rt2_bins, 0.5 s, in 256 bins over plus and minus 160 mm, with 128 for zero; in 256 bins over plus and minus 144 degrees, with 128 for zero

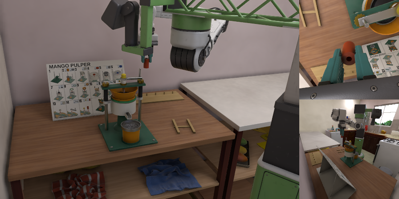R 630 -135 343, 0 0 -100, 62 79 0, 25. Base. Camera -175 910 703, 55 -74 -40, -79 -61 4

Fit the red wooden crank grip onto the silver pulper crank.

0 123 167 137 128 128 133 255 128 128 128
